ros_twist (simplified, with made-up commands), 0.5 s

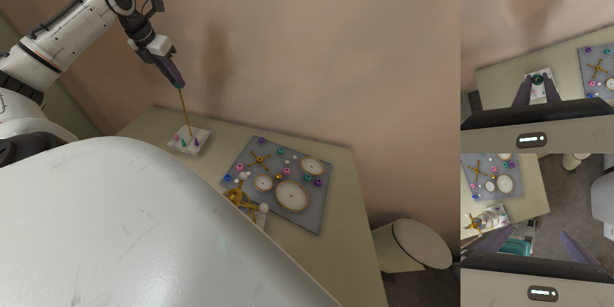R 325 -181 474, 0 0 -100, 0 -100 0, 128. L 402 607 304, 42 12 -90, 27 -96 0, 30. Base. Head 45 49. Camera 126 55 562, 47 46 -75, 70 -71 0

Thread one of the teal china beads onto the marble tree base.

right_twist: {linear: {x: 0.000, y: 0.000, z: 0.000}, angular: {x: 0.00, y: 0.00, z: 0.00}}
right_gripper: {position: 0.128}
left_twist: {linear: {x: 0.001, y: -0.001, z: -0.121}, angular: {x: 0.00, y: 0.00, z: 0.00}}
left_gripper: {position: 0.022}
cmd_vel: {linear: {x: 0.000, y: 0.000}, angular: {z: 0.000}}
head: {pan: 0.00, tilt: 0.00}
